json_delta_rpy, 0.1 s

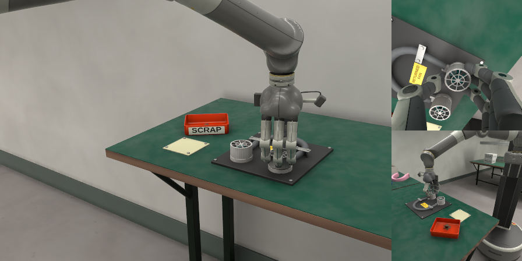R 535 -566 53, 0 0 -100, -100 -6 0, 52, tips 0 -36 176, 30 25 176, 0 39 178, -30 24 176. Camera -487 -722 508, 88 32 -36, 33 -94 -5

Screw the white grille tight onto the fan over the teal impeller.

{"arm": {"position": {"x": 0.1, "y": -0.4, "z": -0.2}, "rotation": {"roll": 0.1, "pitch": -0.2, "yaw": -10.5}, "grip": 0.24}}
